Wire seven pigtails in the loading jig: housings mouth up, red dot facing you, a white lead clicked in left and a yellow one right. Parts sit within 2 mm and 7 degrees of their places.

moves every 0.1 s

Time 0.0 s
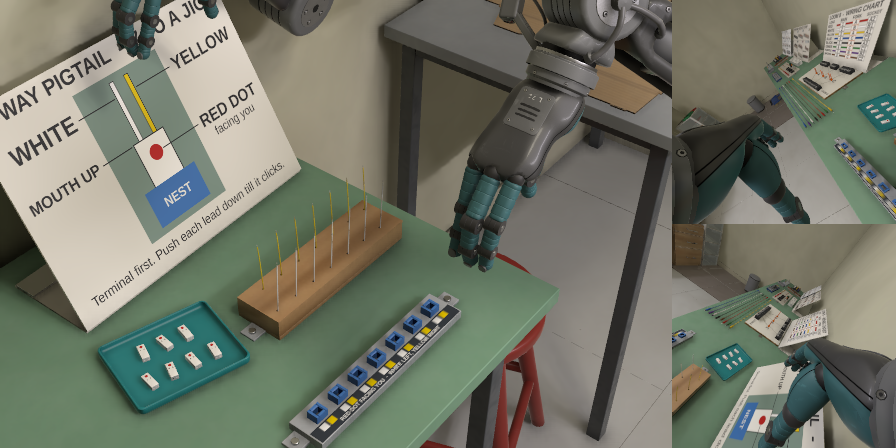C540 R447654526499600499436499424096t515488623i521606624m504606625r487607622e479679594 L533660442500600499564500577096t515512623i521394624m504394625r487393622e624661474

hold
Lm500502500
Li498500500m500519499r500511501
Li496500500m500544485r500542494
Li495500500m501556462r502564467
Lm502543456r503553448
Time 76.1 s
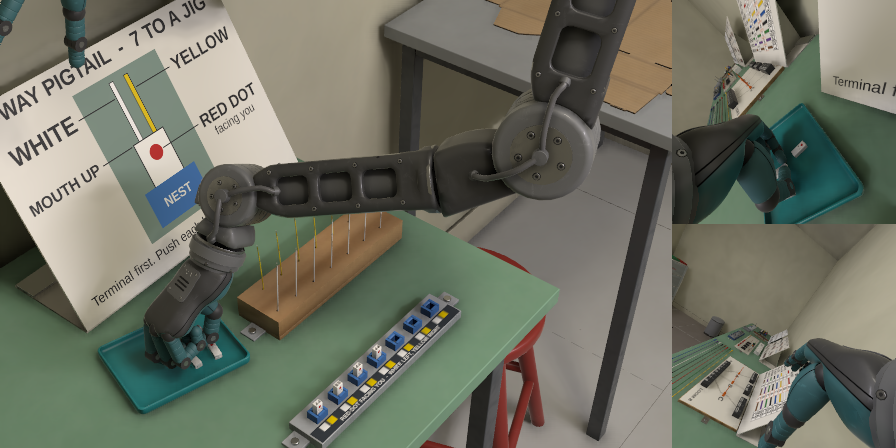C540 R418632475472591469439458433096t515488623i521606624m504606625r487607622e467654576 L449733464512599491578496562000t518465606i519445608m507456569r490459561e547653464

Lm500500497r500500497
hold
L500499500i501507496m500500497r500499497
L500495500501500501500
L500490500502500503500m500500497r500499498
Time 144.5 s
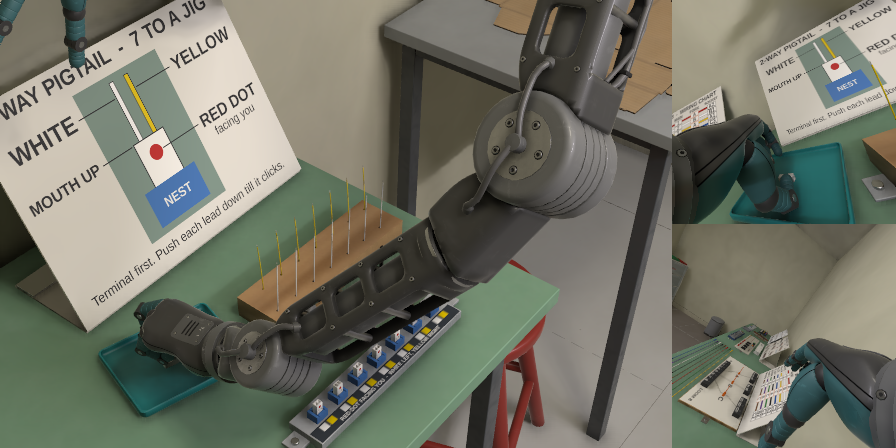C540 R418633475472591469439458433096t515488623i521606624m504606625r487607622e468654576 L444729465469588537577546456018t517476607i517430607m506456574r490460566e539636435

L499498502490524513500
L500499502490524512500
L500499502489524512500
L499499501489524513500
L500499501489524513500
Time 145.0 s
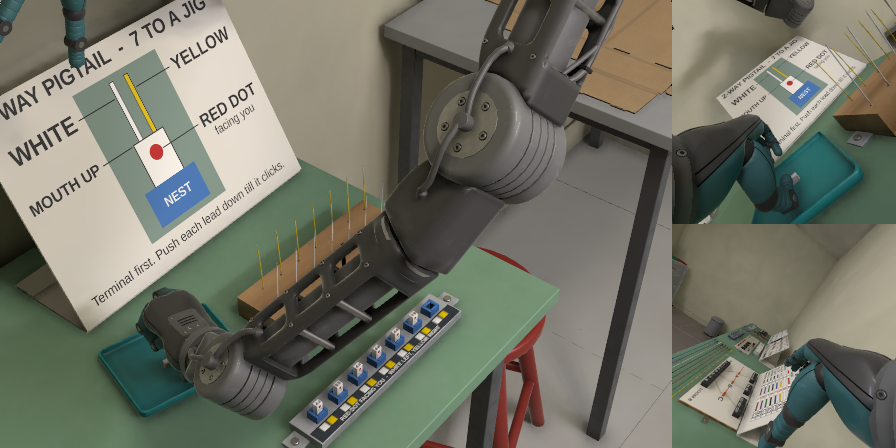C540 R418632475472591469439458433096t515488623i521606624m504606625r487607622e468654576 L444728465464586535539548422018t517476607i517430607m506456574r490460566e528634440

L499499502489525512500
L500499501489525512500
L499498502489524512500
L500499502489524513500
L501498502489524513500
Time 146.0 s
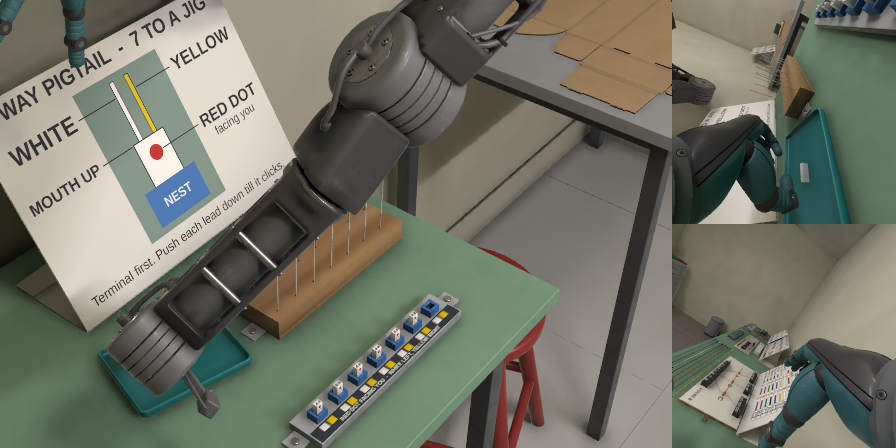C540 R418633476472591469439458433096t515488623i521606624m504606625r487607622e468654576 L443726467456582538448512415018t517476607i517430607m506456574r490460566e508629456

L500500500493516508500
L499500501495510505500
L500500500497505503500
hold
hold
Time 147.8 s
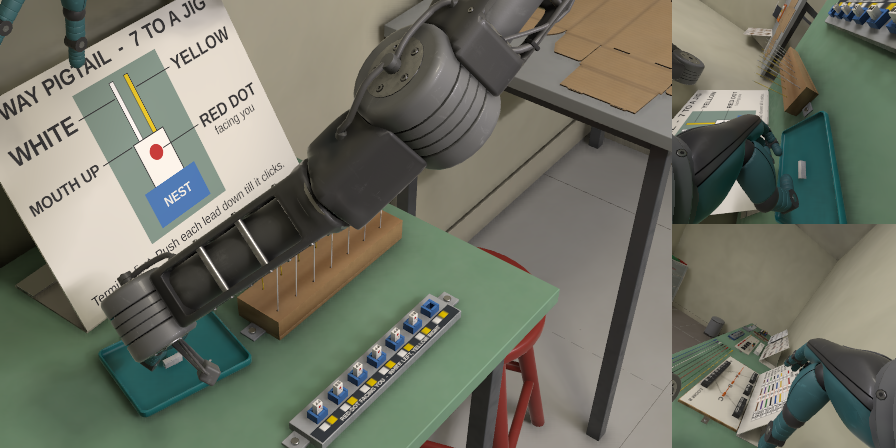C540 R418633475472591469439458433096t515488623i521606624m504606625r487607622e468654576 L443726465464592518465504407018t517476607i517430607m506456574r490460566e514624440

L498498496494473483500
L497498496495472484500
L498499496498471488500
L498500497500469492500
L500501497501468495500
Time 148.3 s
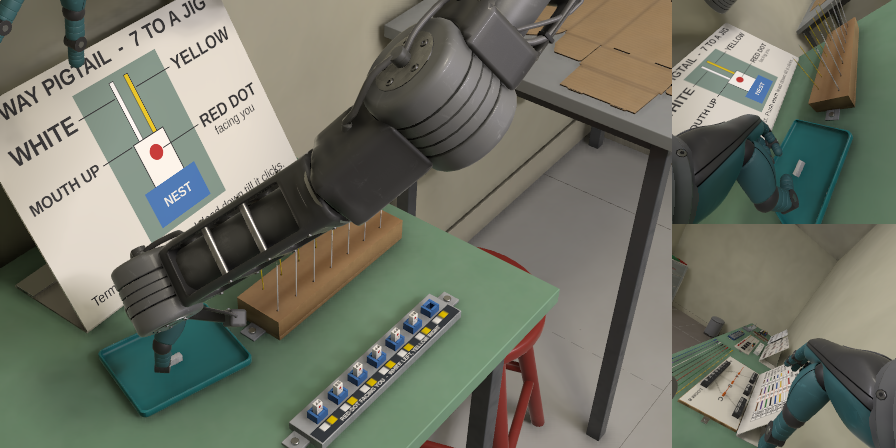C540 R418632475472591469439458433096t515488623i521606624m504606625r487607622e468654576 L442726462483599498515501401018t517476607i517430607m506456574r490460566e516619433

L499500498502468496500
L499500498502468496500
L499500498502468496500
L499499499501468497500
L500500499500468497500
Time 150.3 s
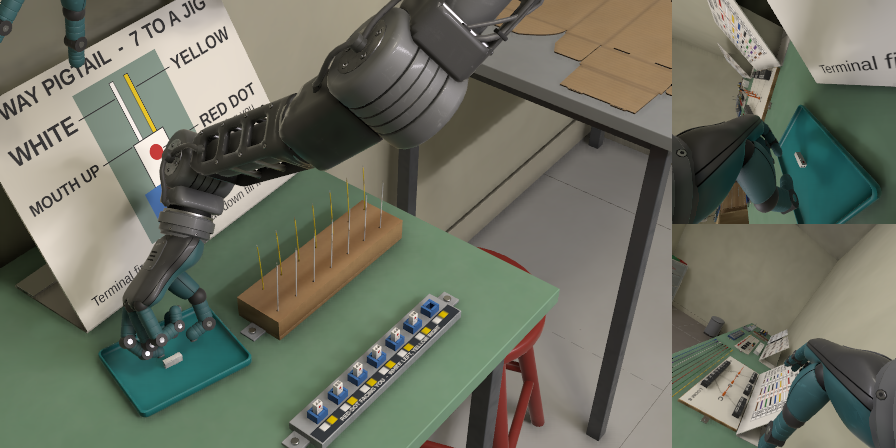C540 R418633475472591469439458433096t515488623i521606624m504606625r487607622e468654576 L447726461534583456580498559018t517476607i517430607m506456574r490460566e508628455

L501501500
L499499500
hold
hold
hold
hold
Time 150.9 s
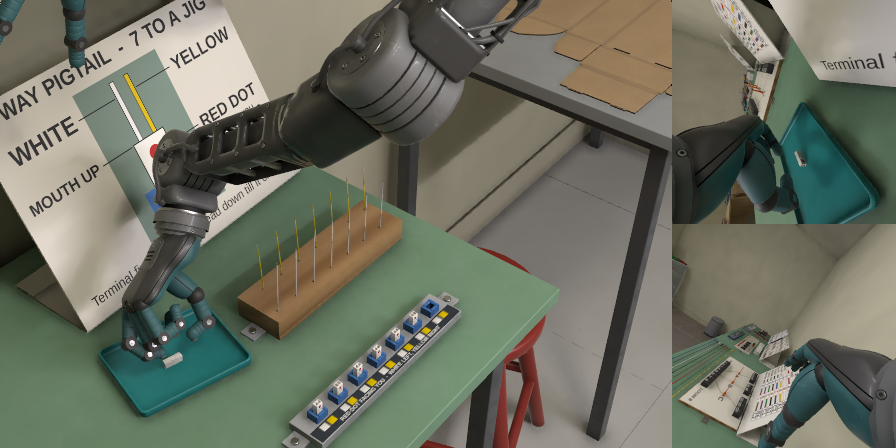C540 R418632475472591469439458433096t515488623i521606624m504606625r487607622e468654576 L447726461537581455577500563018t517476607i517430607m506456574r490460566e508630458

hold
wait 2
L496506500499502499500e503507509
L493511499498504498500e503511518
L494513500e503511520
L496511500499502500500e502508516
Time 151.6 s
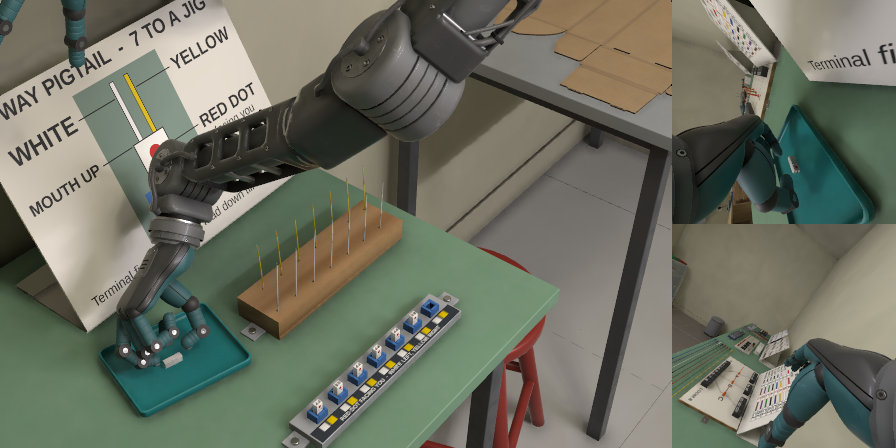C540 R418632475472591469439458433096t515488623i521606624m504606625r487607622e468654576 L445730461538579452580499561018t517476607i517430607m506456574r490460566e509633464

L499510500e503507513
L500509501e502506511
hold
L500502500
hold
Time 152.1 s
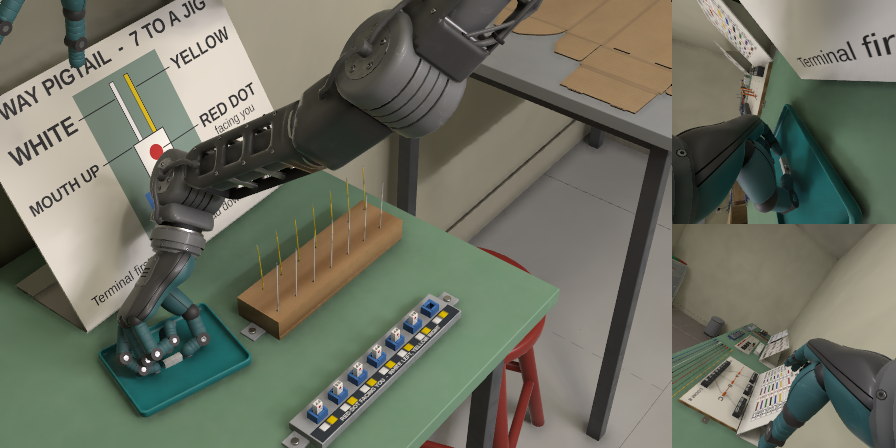C540 R418633475472591469439458433096t515488623i521606624m504606625r487607622e468654576 L445733461537579451580500560018t517476607i517430607m506456574r490460566e510635468

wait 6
L500501500
hold
L500501500
Lt501499499
hold
hold
Lt501495500i501504500
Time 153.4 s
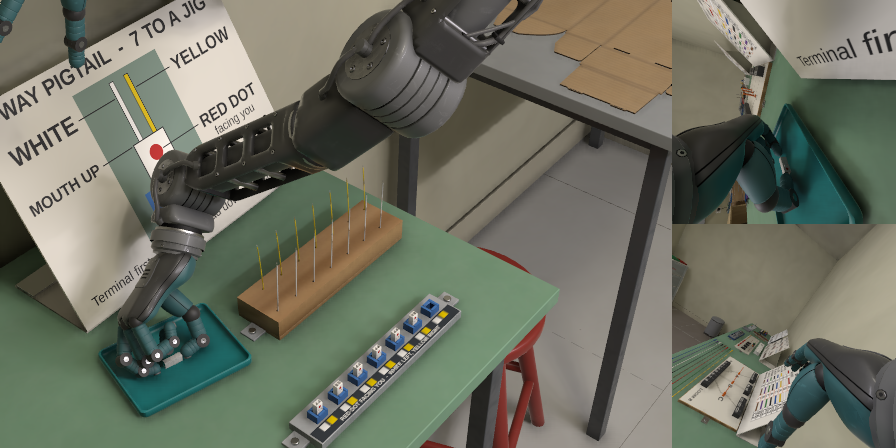C540 R418632475472591469439458433096t515488623i521606624m504606625r487607622e468654576 L445733461537579451580500560017t517475606i517431607m506456574r490460566e510635468

hold
Li500504500
Lt500498500i500504500
Li500504500
L500500500t500503500i500501500
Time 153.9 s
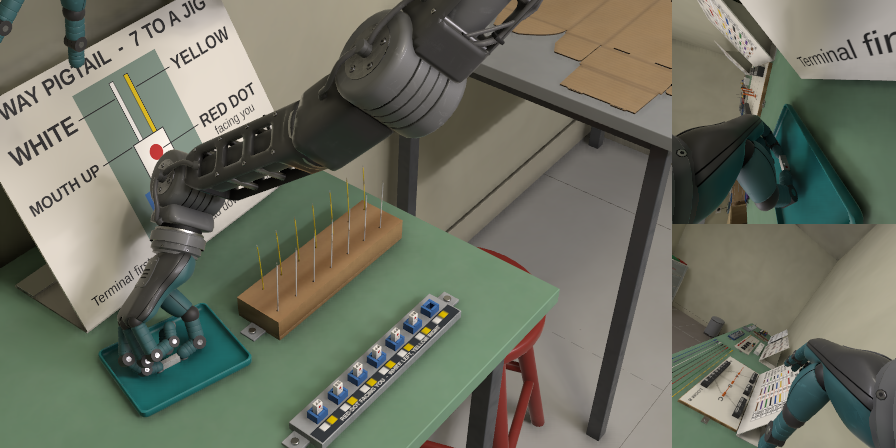C540 R418632475472591469439458433096t515488623i521606624m504606625r487607622e468654576 L445733461537579451580500560010t517471606i518435607m506456574r490460566e510635468

Lt500500499i500502499m500500499r500500499
Lt500497498i501503498m500500497r500500497
Lt500498499i500502499
Lt500498500i500502500m500500497r500500497
Lm500500497r500500497
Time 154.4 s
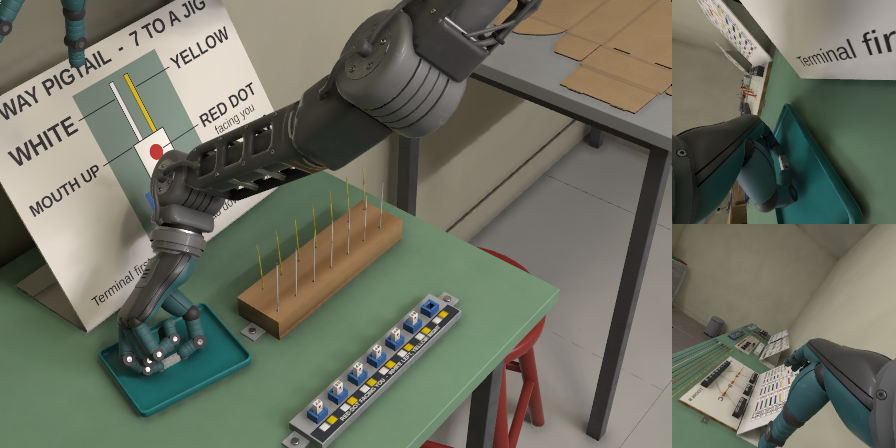C540 R418632475472591469439458433096t515488623i521606624m504606625r487607622e468654576 L445733461537579451580500560010t517471606i518436607m506456570r490460563e510635468

Li500503500m500500497
Lm500500497r500499498
hold
hold
L501497500
L501493501501499501500
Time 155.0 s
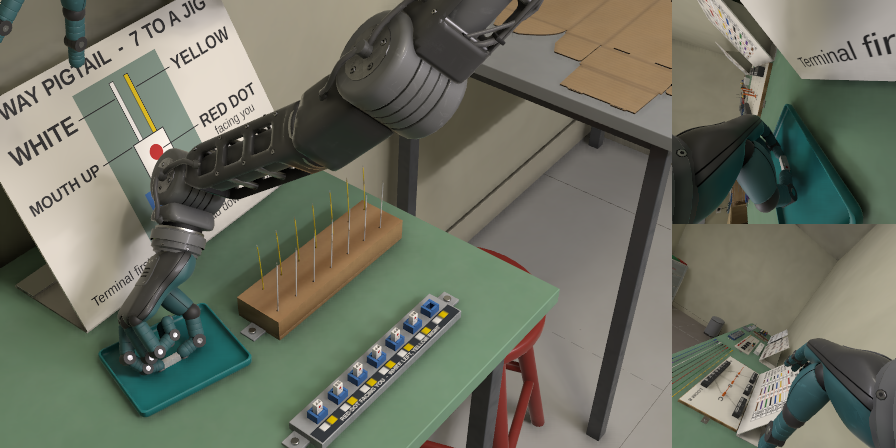C540 R418633475472591469439458433096t515488623i521606624m504606625r487607622e468654576 L445732461537579451580500560010t518471606i518436608m506456567r490459560e510635467

L500493500506496505500e511504483
L500496499510493509500e519508478
L501498498514491513500t500498499i501504498r500500499e524509475
L501498499515490515500t500499499i501503498
L500497499516489516500
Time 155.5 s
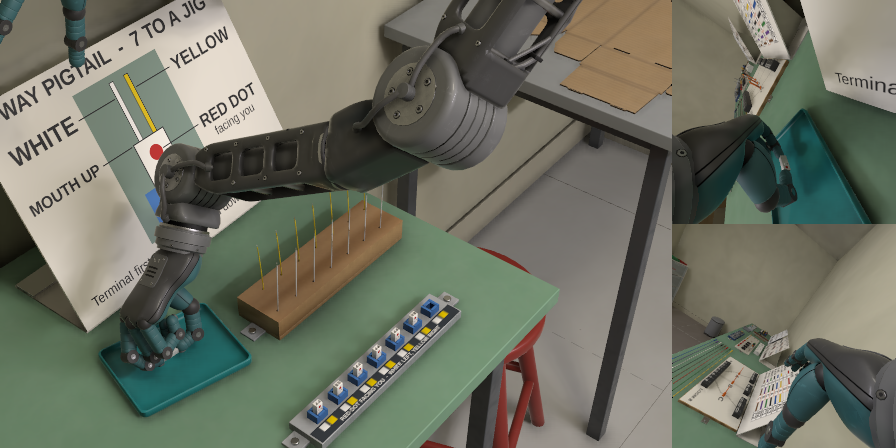C540 R418632475472591469439458433096t515488623i521606624m504606625r487607622e468654576 L445731462525593474571501570009t518471606i518436607m506456567r490459559e519638456

L501499500515488516500i500503499
L502499500512486516500
L502500501509483516500
L501500501507481515500
L501501501506480514500
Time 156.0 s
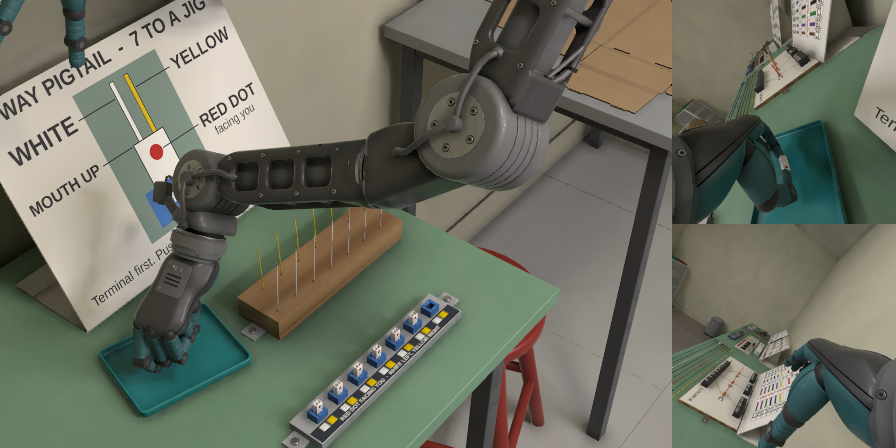C540 R418633475472591469439458433096t515488623i521606624m504606625r487607622e468654576 L445731463502600496548503587009t518471606i518436608m506456567r490459559e528641451

L501500501506480514500
L501501501506480515500e509506503
L501501500506480515500
L501502500505480514500
L501501501503479512500
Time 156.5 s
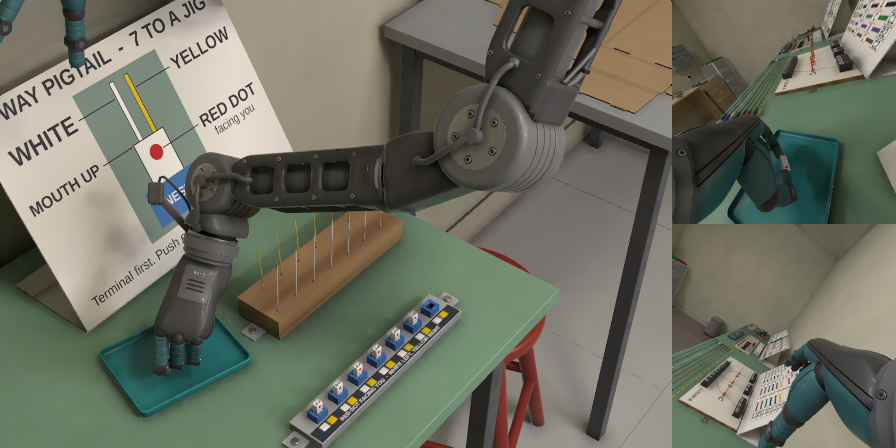C540 R418632475472591469439458433096t515488623i521606624m504606625r487607622e468654576 L444731463477597502514501599009t518471606i518436608m506456567r490459559e533644453

L501502503500477509500
L500502503499476508500
L500502502498476507500
L501502501498476507500
L501502501498477507500e485499522
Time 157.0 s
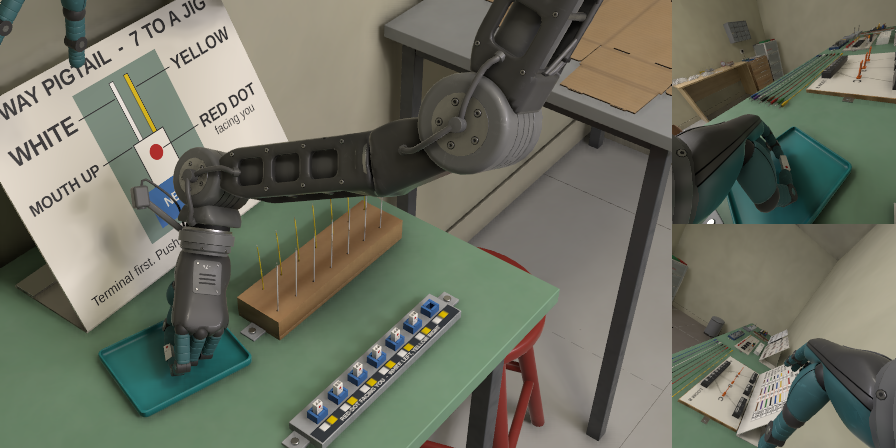C540 R418632475472591469439458433096t515488623i521606624m504606625r487607622e468654576 L444732464465593489473502596009t518471606i518436608m506456567r490459559e530647465

L500502502499481506500e484496515
L499502501499485505500e484494509
L500504500499491503500
L500505500e492496503
hold
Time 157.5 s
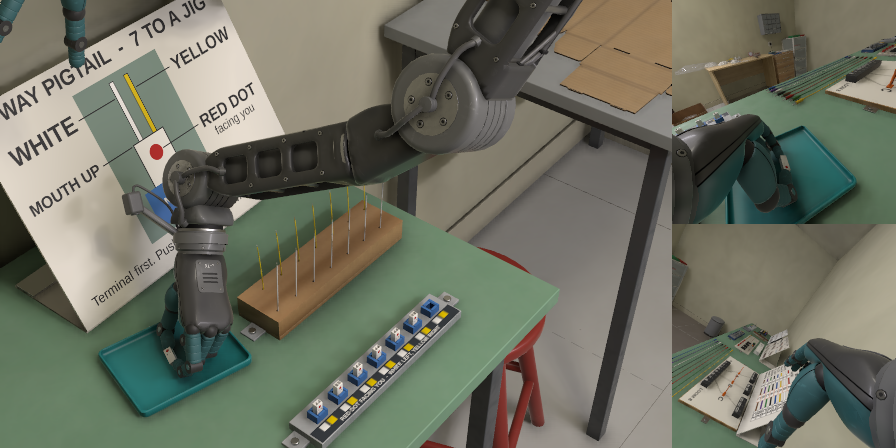C540 R418632475472591469439458433096t515488623i521606624m504606625r487607622e468654576 L444734464462591481456501590009t518471606i518436608m506456567r490459559e524645470

L499501499
hold
hold
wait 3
L500501500
hold
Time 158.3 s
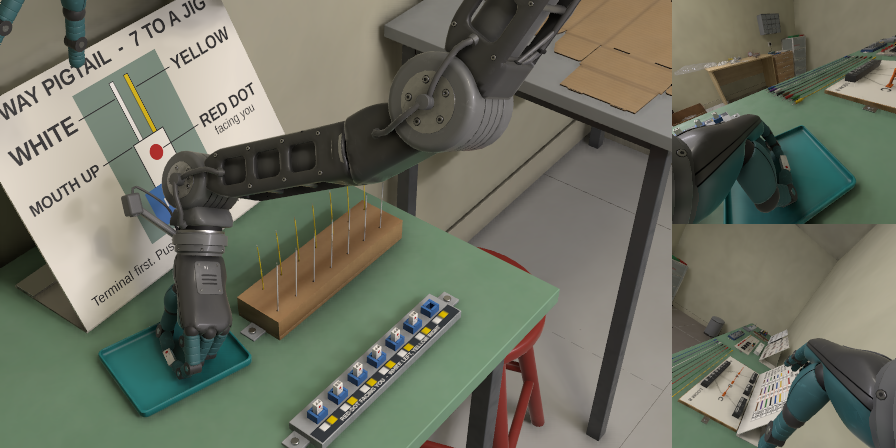C540 R418632475472591469439458433096t515488623i521606624m504606625r487607622e468654576 L444734463462591481456501590009t518471606i518436608m506456567r490459559e523645470

hold
hold
L500501500
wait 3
Li501502499
Lt500499500i500501500
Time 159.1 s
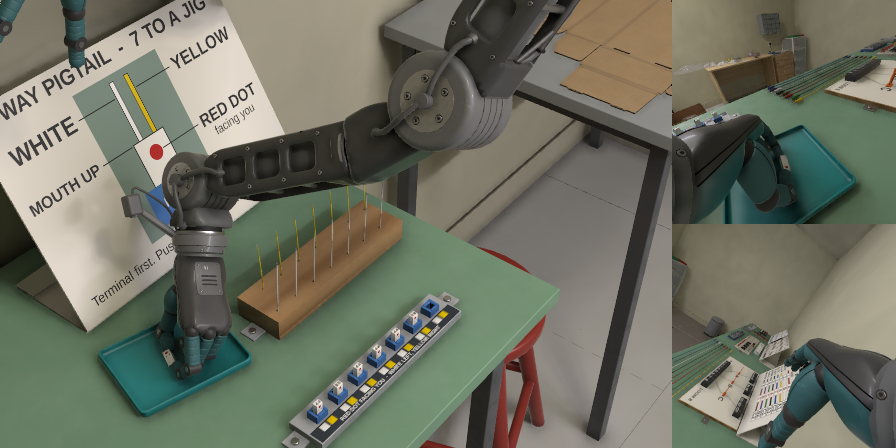C540 R418632475472591469439458433096t515488623i521606624m504606625r487607622e468654576 L444734464462591481456501590009t518471606i518436608m506456567r490459559e523645470

Lt500502500i500498500
Lt499505502i499496500
L501500500t499505500i499496500
hold
hold
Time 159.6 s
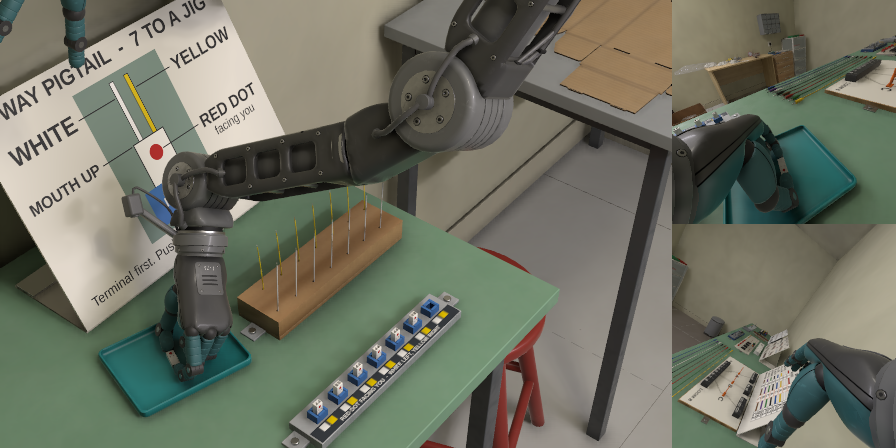C540 R418632475472591469439458433096t515488623i521606624m504606625r487607622e468654576 L444734463462591481456501590016t517475606i517432608m506456567r490459559e523645470

hold
Lt500501500
Li500499500
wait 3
Lt500499500
hold
hold
L500492499
L501485498500503499500
L501486497499510496500m500500502r500501502
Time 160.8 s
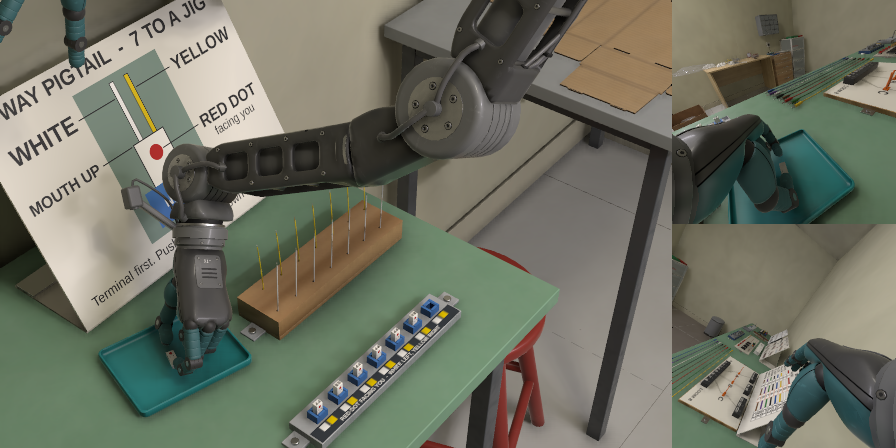C540 R418632475472591469439458433096t515488623i521606624m504606625r487607622e468654576 L444730463463591482459501591017t517475606i517431608m506456567r490459559e525645468

L501493497498518492500m500500505r500501504
L500496497497524491500m500500506r500501505
L501497497497526490500t500501500r500500504
L501497496497527490500m500500503r500500503e507494474
L500498497497527490500e505492474
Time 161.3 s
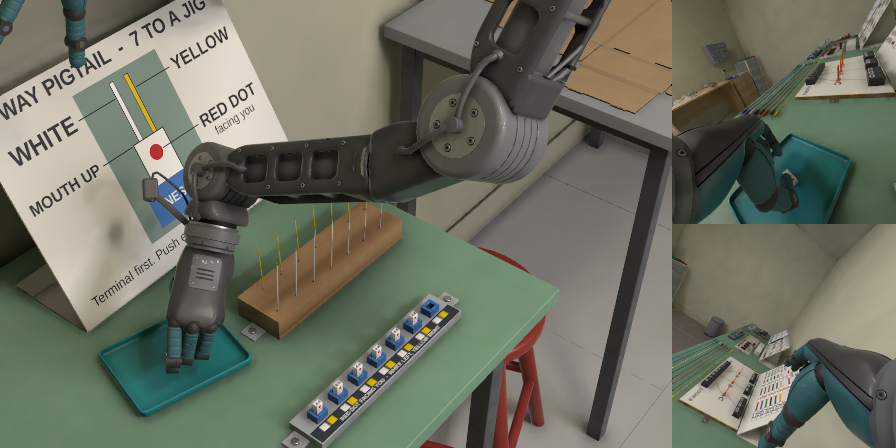C540 R418632475472591469439458433096t515488623i521606624m504606625r487607622e468654576 L445729462473596491501510599017t517476606i517431608m506456574r490460565e529644457

L500498497497527490500
L501498497497526489500
L501498497497527490500
L500498497497527490500e503488477
L501498497497527490500
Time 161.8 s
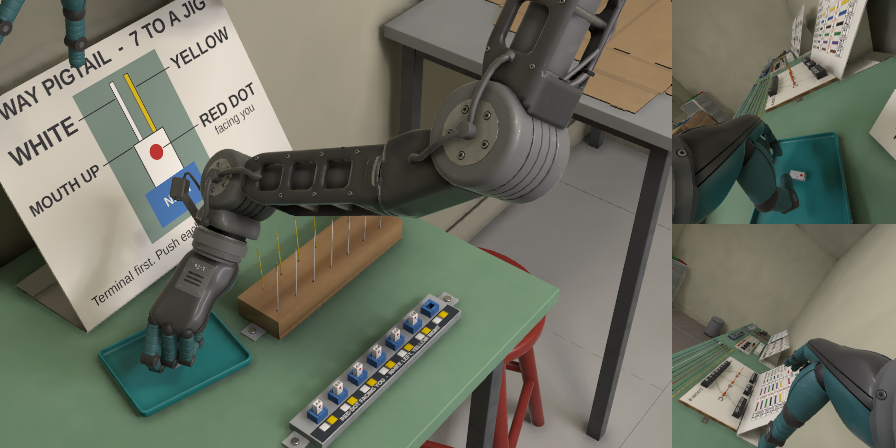C540 R418633475472591469439458433096t515488623i521606624m504606625r487607622e468654576 L446728461488599494548511587017t517476606i517431608m506456574r490460566e531640445

L500498497497526490500
L501498498497526490500
L501498498497526490500e497484481
L500498498497526490500
L500498498498524490500
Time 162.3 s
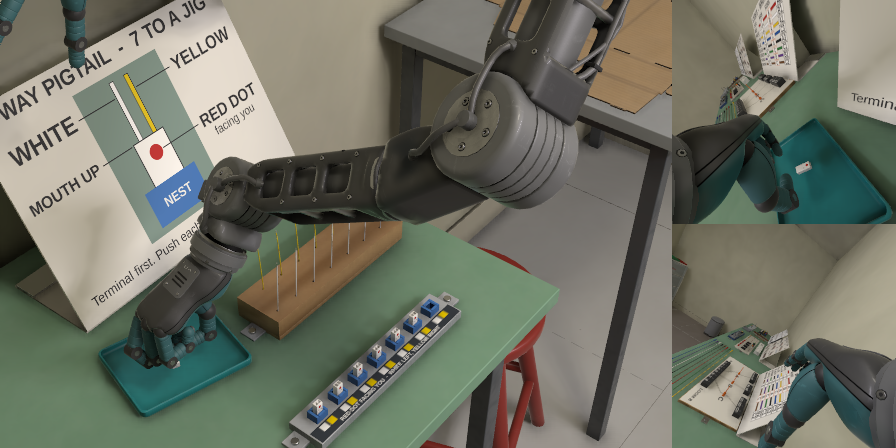C540 R418632475472591469439458433096t515488623i521606624m504606625r487607622e468654576 L446727459502599490583504556017t517476606i517431608m506456574r490460566e531632435

L500499499498518493500
L501499499499511495500
L501500500500505498500
hold
L500500500500500500500
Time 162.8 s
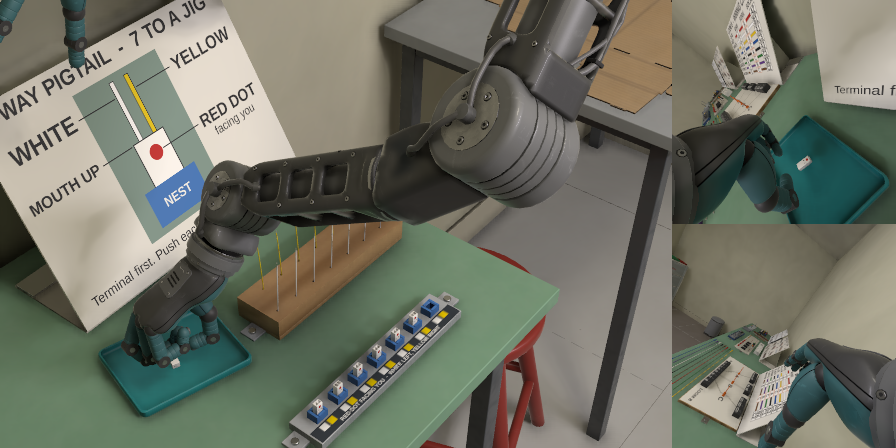C540 R418632475472591469439458433096t515488623i521606624m504606625r487607622e468654576 L447727459506599488590500544017t517476606i517431608m506456574r490460566e530629432

hold
hold
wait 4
Lt500495500i500505500
hold
Li501505500
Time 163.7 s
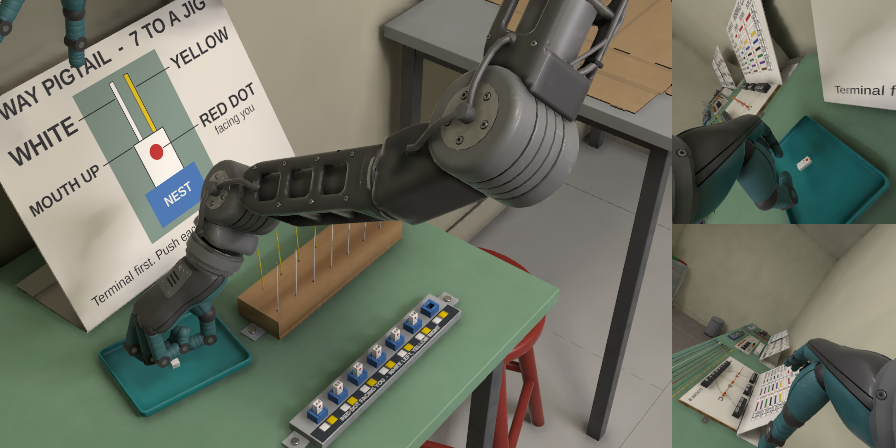C540 R418632475472591469439458433096t515488623i521606624m504606625r487607622e468654576 L447727459506599488590500544011t517472606i517435608m506456574r490460566e530629432

hold
Lt500499500
Lt500502500
Lt500501500i500503499m500500499
Lt501498500i500501500m499500500
Lt500498500i500502500
Li500499500m500500501
Lt500499500i500499500
hold
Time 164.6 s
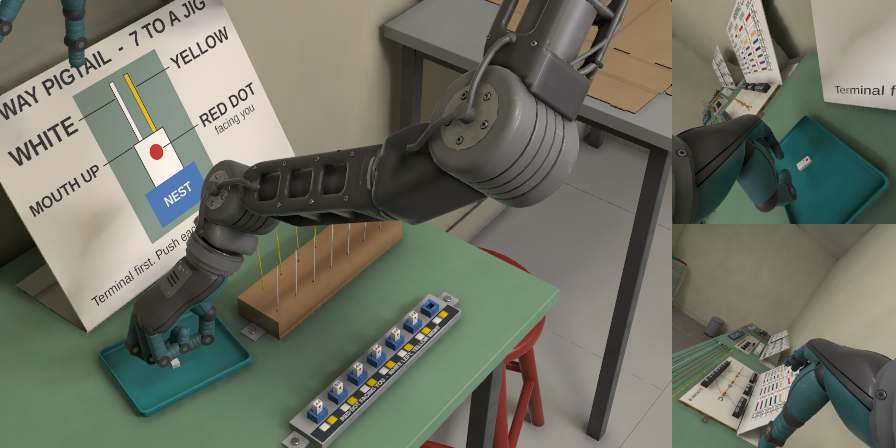C540 R418632475472591469439458433096t515488623i521606624m504606625r487607622e468654576 L447727459506599488590500544007t517469606i518437607m506457574r490460566e530629432

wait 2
L496504506
L492509512
L490512516500499500500
L491512513e488506516
L495511508e490504513
